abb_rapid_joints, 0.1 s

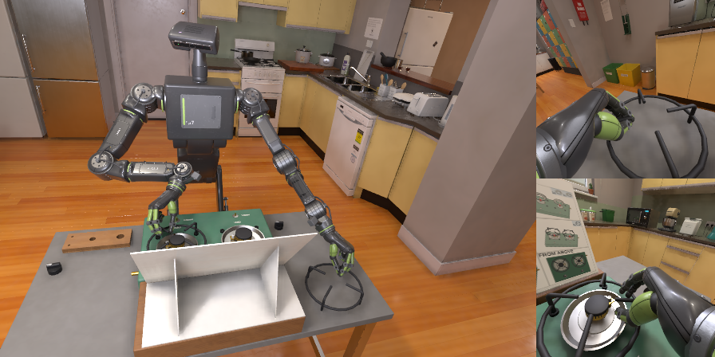R joints 45 30 -75 112 -11 -108 131, 512 -151 117, 59 5 -81, 45 -85 28, 26, tips 15 26 125, 24 67 126, 6 67 125, -10 40 72, -22 39 59. L joints 47 23 -23 40 -2 -32 74, 730 412 50, 50 -13 -86, -61 -76 -25, 0, tips 16 -46 122, 24 -51 125, 6 -48 122, -10 -43 57, -22 -42 51. Torso joints 426. Camera 1334 -94 799, -82 28 -50, 26 96 11
T_ROB_R: MoveAbsJ [45.5,29.7,-75.4,111.7,-10.7,-107.7,130.8], vmax, fine, tool0;
T_ROB_R: g_MoveTo 25.7;
T_ROB_R: Set_thumb [15.2,26.4,124.7];
T_ROB_R: Set_index [24.2,67.1,125.7];
T_ROB_R: Set_middle [6.2,67.1,125.4];
T_ROB_R: Set_ring [-9.8,39.9,71.7];
T_ROB_R: Set_little [-21.7,39.4,59.3];
T_ROB_L: MoveAbsJ [47.1,22.9,-22.8,40.0,-2.3,-32.3,74.4], vmax, fine, tool0;
T_ROB_L: g_MoveTo 0.0;
T_ROB_L: Set_thumb [15.8,-45.7,122.1];
T_ROB_L: Set_index [23.9,-50.8,125.2];
T_ROB_L: Set_middle [6.2,-47.7,121.8];
T_ROB_L: Set_ring [-9.8,-42.8,56.6];
T_ROB_L: Set_little [-21.8,-41.8,51.4];
Set_torso [425.7];

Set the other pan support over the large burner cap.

T_ROB_R: MoveAbsJ [47.6,31.0,-75.0,116.9,-8.7,-111.9,129.5], vmax, fine, tool0;
T_ROB_R: g_MoveTo 37.3;
T_ROB_R: Set_thumb [15.2,20.6,124.7];
T_ROB_R: Set_index [24.2,72.9,125.7];
T_ROB_R: Set_middle [6.2,72.8,125.3];
T_ROB_R: Set_ring [-9.8,39.9,67.1];
T_ROB_R: Set_little [-21.6,39.5,59.1];
T_ROB_L: MoveAbsJ [46.8,23.2,-22.7,40.9,-2.1,-32.6,74.4], vmax, fine, tool0;
T_ROB_L: Set_thumb [20.2,-77.7,101.6];
T_ROB_L: Set_index [17.9,-30.4,114.6];
T_ROB_L: Set_middle [4.3,-36.3,114.6];
T_ROB_L: Set_ring [-10.8,-43.7,55.6];
T_ROB_L: Set_little [-21.8,-41.7,50.4];
